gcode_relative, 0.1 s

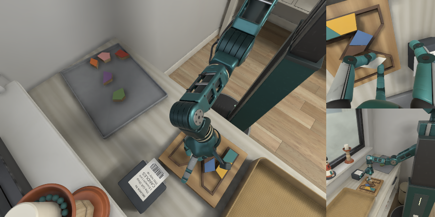R 29 547 80, -5 24 -97, 82 57 10, 67, tips 0 -22 152, 71 41 153, -19 11 153. Base. Camera 47 712 677, 26 -40 -88, -84 -55 0

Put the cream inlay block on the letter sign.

G91 G1 X1.2 Y-0.1 Z-2.6 A-0.3 B-0.4 C-0.2 S51.9
